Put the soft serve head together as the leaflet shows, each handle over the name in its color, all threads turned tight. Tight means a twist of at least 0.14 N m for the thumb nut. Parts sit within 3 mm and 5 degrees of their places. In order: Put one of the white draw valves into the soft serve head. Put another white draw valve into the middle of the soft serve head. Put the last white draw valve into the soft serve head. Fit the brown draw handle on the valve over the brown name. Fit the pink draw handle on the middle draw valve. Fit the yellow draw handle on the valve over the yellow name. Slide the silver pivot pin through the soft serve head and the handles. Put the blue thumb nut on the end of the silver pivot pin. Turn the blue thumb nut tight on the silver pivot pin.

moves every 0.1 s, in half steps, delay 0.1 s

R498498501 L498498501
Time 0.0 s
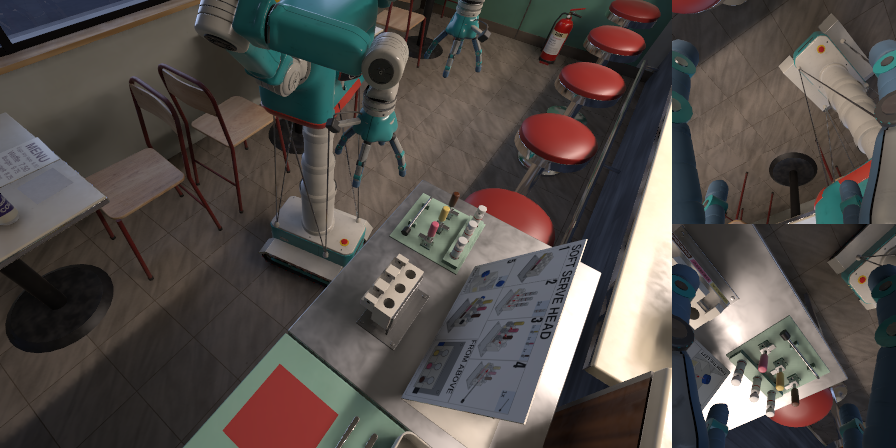C552 R525623388501600500542500591126t500427623i572500623m500572623r428500623e456566412 L589619488500600500458500409126t500573623i573500623m500427623r427500623e596584557

B500500498
B500500491
B500500481
L498496500 B500500470
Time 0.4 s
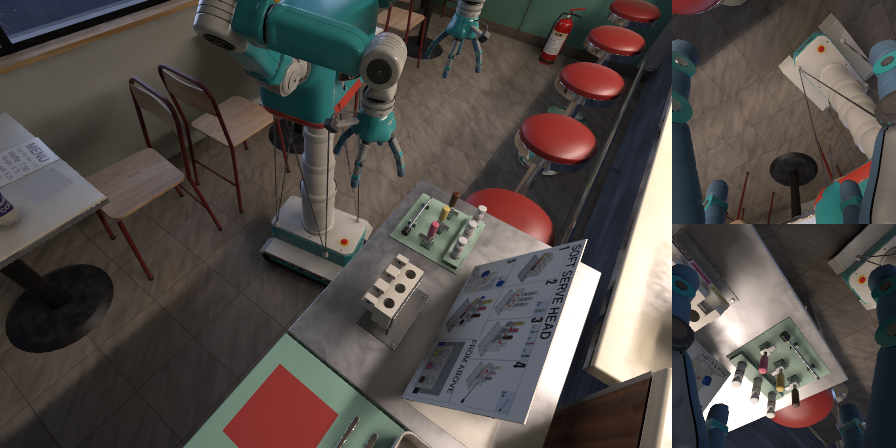C552 R522623387500600500544500590126t500427623i572500623m500572623r428500623e454566413 L588620486500600500456500410126t500573623i573500623m500427623r427500623e597584555

R494496501 B500499462
L496496499 B500497454
B500496447
B501495440
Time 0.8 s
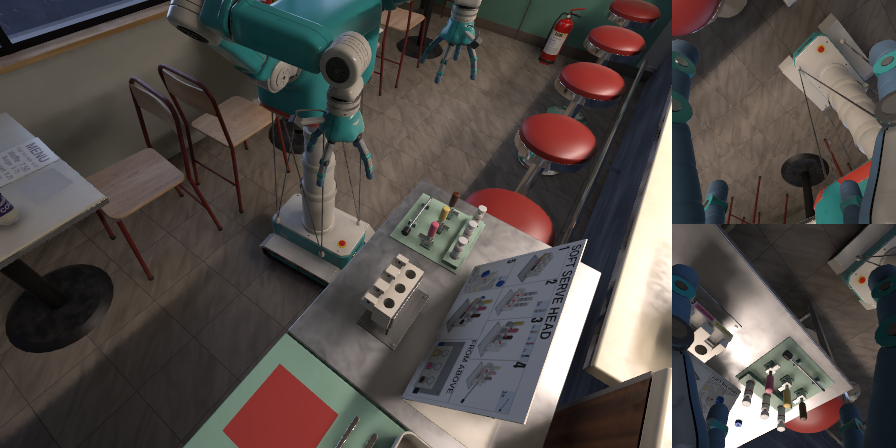C552 R503623386501600500555500584126t500427623i572500623m500572623r428500623e439566421 L582619476500600500445500416126t500573623i573500623m500427623r427500623e599584543

R498498500 L498498500 B501493434
B500491430
R498498500 B500489426
B500487423
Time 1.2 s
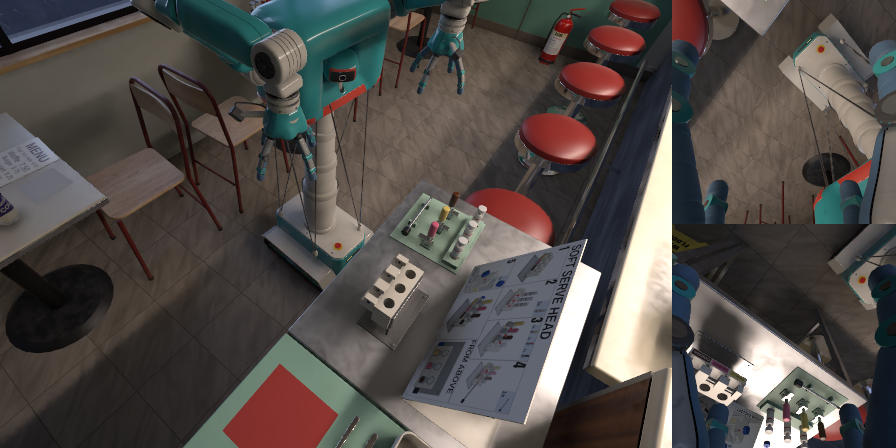C552 R474623389501600500571500570126t500427623i572500623m500572623r428500623e419566436 L569619460500600500429500430126t500573623i573500623m500427623r427500623e601584522

B500484422
B500482423
L500498500 B501480419
B502477421
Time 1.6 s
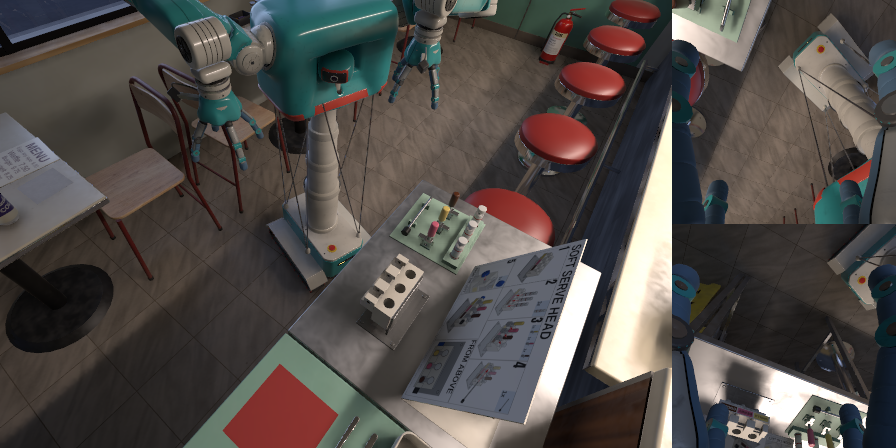C552 R442623399501600500586500551126t500427623i572500623m500572623r428500623e399566458 L552619446500600500414500449126t500573623i573500623m500427623r427500623e597584498

B503474425
B504472428
B505471434
R500498500 B506468445
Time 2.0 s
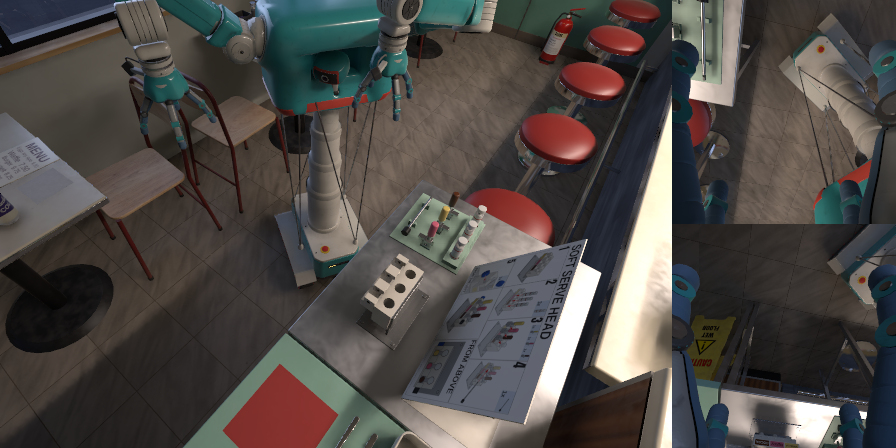C552 R413623417501600499596500529126t500427623i572500623m500572623r428500623e386566484 L531619435500600500404500471126t500573623i573500623m500427623r427500623e587584476

B505466456
B504465463
B503464468
R500498500 B503462472
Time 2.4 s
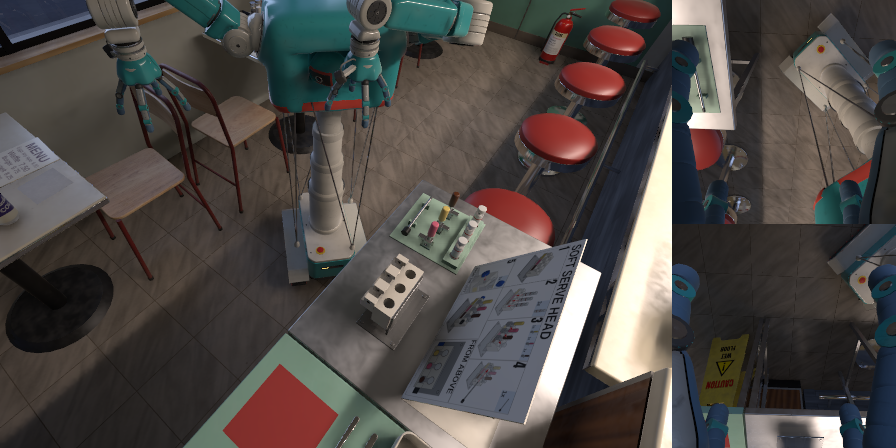C552 R399623429500600499599500515126t500427623i572500623m500572623r428500623e382566500 L518619430500600500401500485126t500573623i573500623m500427623r427500623e579584462

B502461480
R500498498 B501460490
R504496501 L504498501 B501459495
B504459490
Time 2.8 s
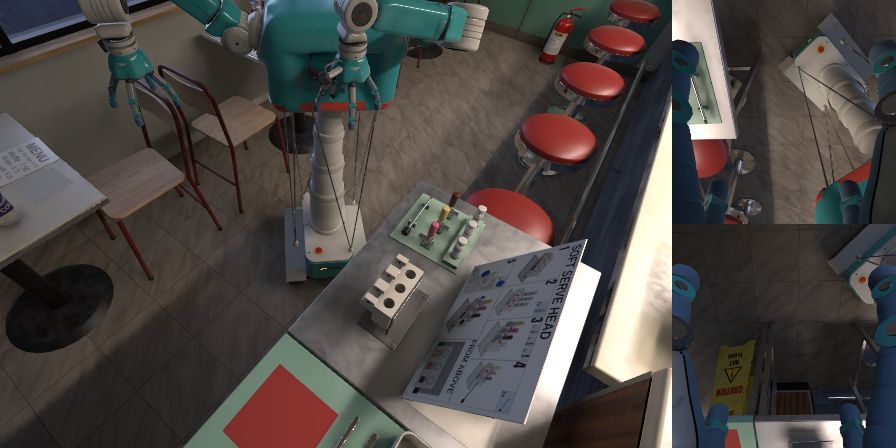C552 R395623432500600500599500510126t500427623i572500623m500572623r428500623e381566504 L514620428500600500401500490126t500573623i573500623m500427623r427500623e577584458

B512459486
R496500499 B524458487
B535458479
B544459469
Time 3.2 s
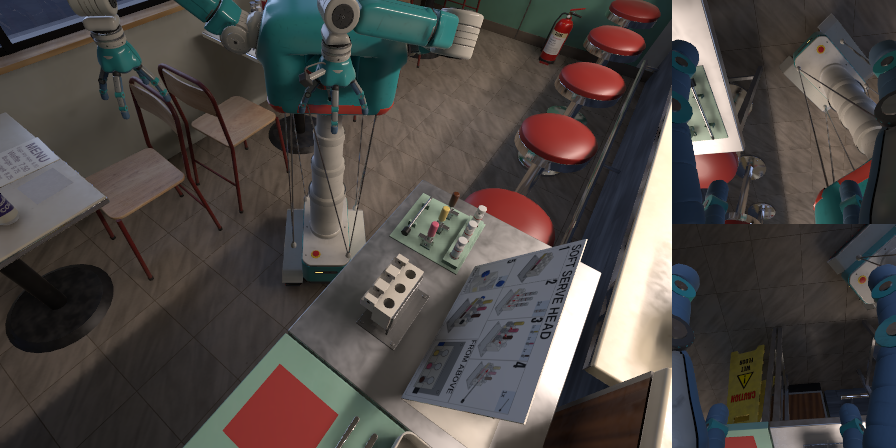C552 R385623435500600499600500500126t500427623i572500623m500572623r428500623e379566507 L503619418500600500400500500126t500573623i573500623m500427623r427500623e569584440

B551459459
R498498501 B558457453
B563456446
L497498497 B566456442
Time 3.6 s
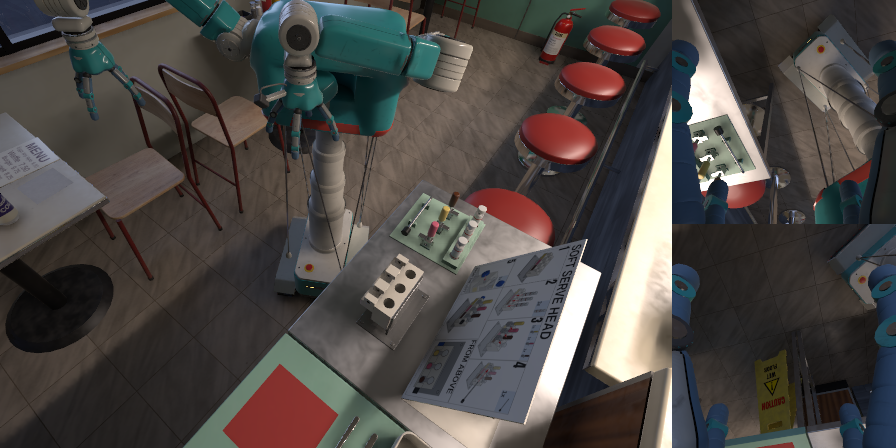C552 R369623434500600499598500481126t500427623i572500623m500572623r428500623e377566506 L482619395500600500402500519126t500573623i573500623m500427623r427500623e551584405

R500498500 L498498500 B565455442
B563454448
B558452455
B552451463
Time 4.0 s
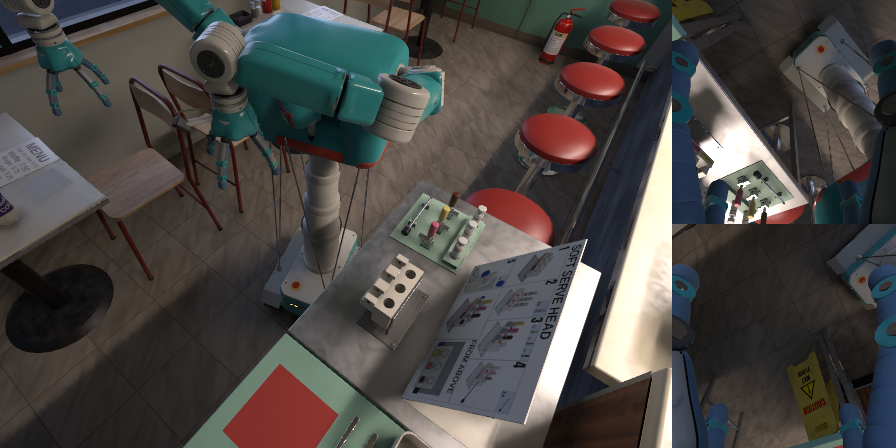C552 R352623437500600499592500460126t500427623i572500623m500572623r428500623e376566505 L453619374500600500408500540126t500573623i573500623m500427623r427500623e523584368

B543450472
B533449484
R503496505 B522448497
B510447510
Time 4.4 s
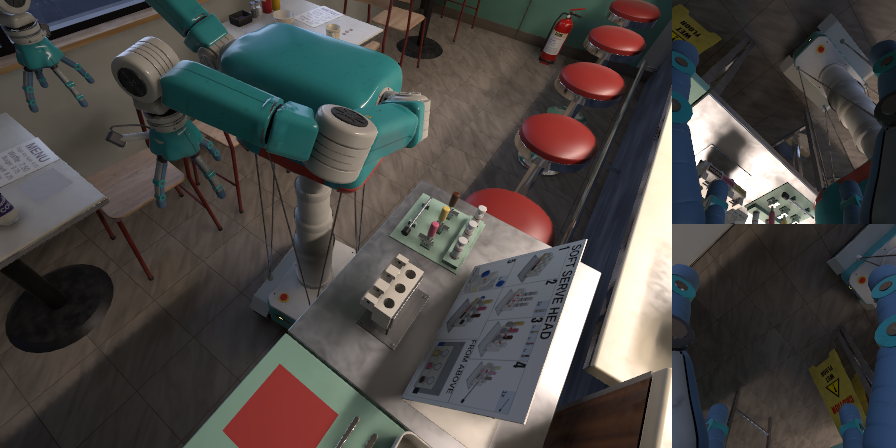C552 R342623438500600500586500449126t500427623i572500623m500572623r428500623e374566504 L435620364500600500414500551126t500573623i573500623m500427623r427500623e504584350

B502446521
R505496505 L507494506 B499445531
B499446538
R499498496 B500447540
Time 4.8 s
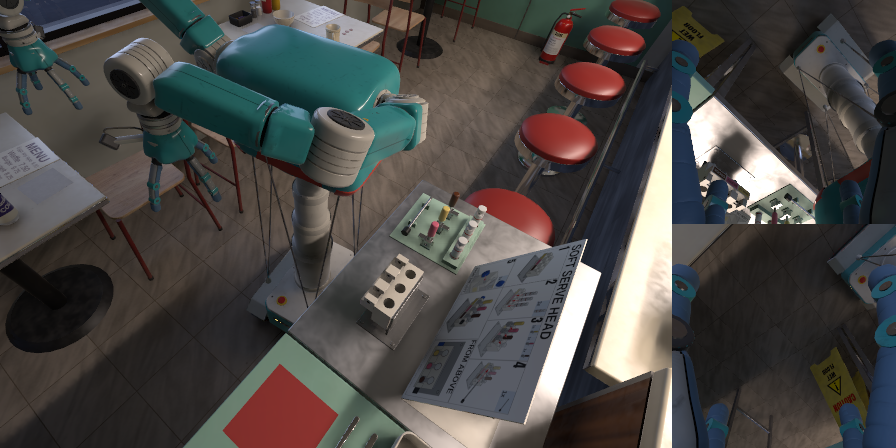C552 R342623432500600499588500452126t500427623i572500623m500572623r428500623e371566498 L438619361500600500412500548126t500573623i573500623m500427623r427500623e506584349

B502448546
R501498502 B504448563
L503496503 B505450575
L505498497 B506452583
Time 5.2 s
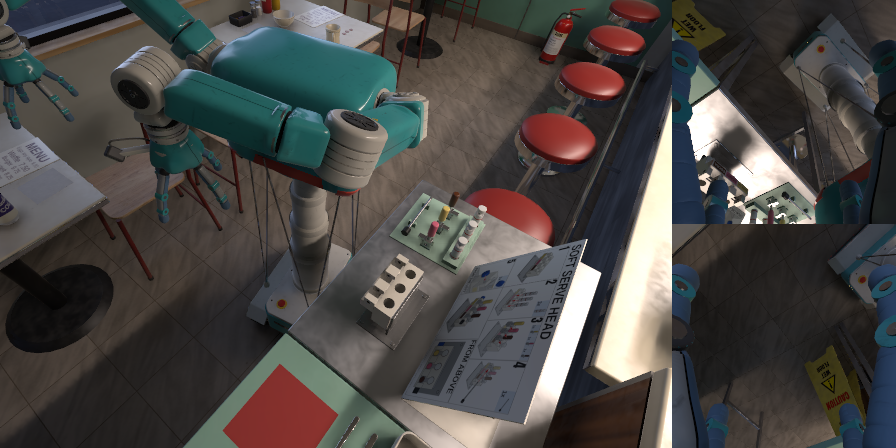C552 R342623417500600499591500460126t500427623i572500623m500572623r428500623e366566485 L444619355500600500409500540126t500573623i573500623m500427623r427500623e513584348

R499498496 B507454591
B509456596
B510459600
R502498499 L502498499 B511461605
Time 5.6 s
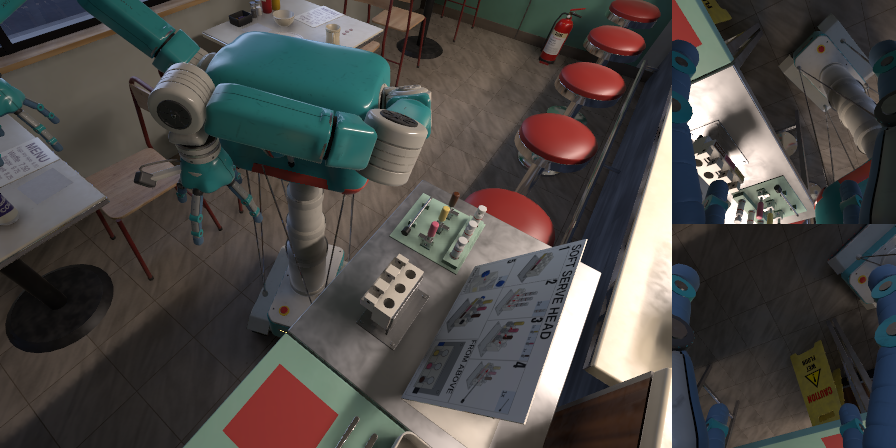C552 R348623386500600499597500478126t500427623i572500623m500572623r428500623e359566458 L460619345500600500403500522126t500573623i573500623m500427623r427500623e529584351

L502500499500498500500 B512464609
R502496500500498500500 L502498500 B513467611
B514470612
R500498498 B515473614
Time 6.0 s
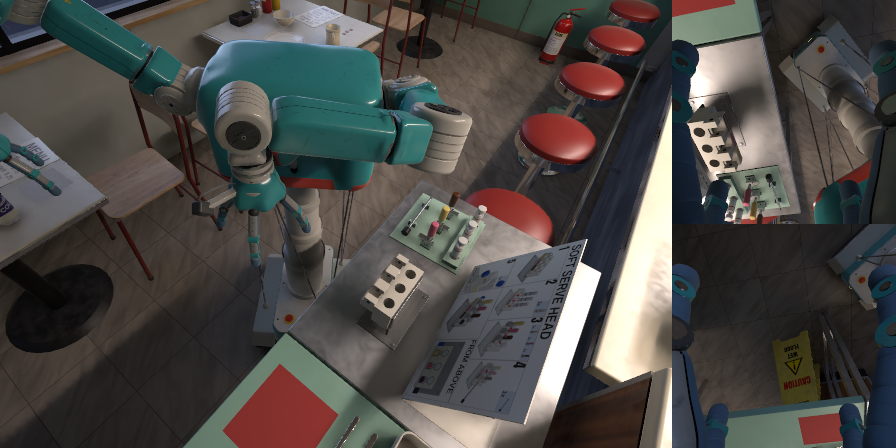C552 R363623351500600500600500502126t500427623i572500623m500572623r428500623e357566423 L482619337500600500400500498126t500573623i573500623m500427623r427500623e547584359

B516476613
B516479613
B516482611
R500498502 B517486607
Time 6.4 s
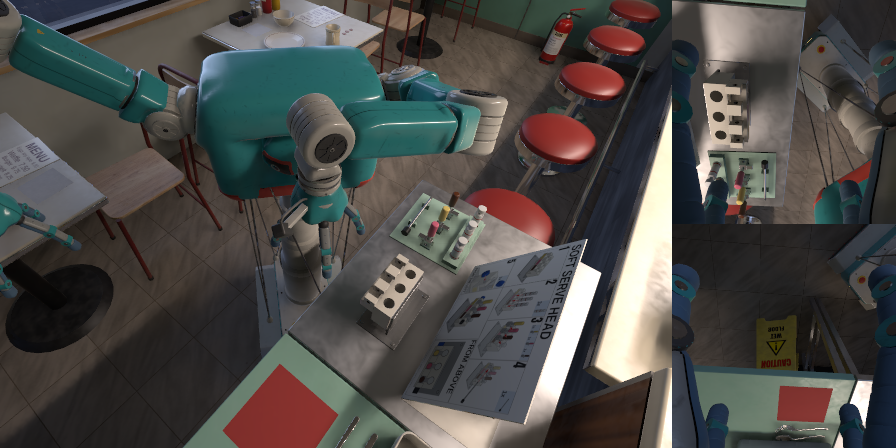C552 R388623318500600500596500527126t500427623i572500623m500572623r428500623e364565386 L506619334500600500404500473126t500573623i573500623m500427623r427500623e564584372

B517489601
B517491597
L502498500 B516494588
B516496578
